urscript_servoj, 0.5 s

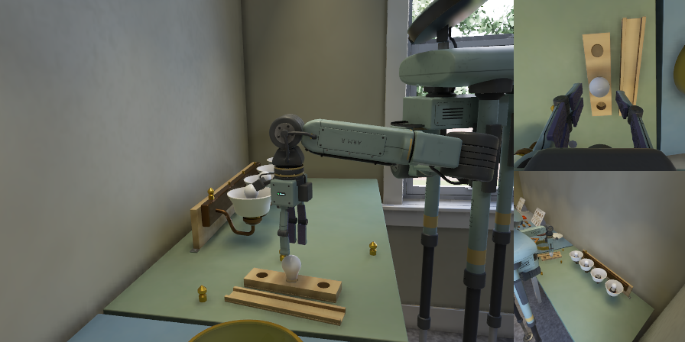R joints -90 100 79 102 77 99 14, 612 300 114, 0 0 -100, 47 88 0, 56. Torso joints 610. Base. Camera 678 1121 454, 0 -98 -21, -100 1 -5
servoj([-1.5739, 1.7502, 1.3750, 1.7842, 1.3483, 1.7209, 0.2488])
rq_move(137)
set_torso([0.610])
set_base([0.000, 0.000, 0.0000])

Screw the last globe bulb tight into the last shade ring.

servoj([-1.5770, 1.7191, 1.4133, 1.8053, 1.3867, 1.6874, 0.2439])
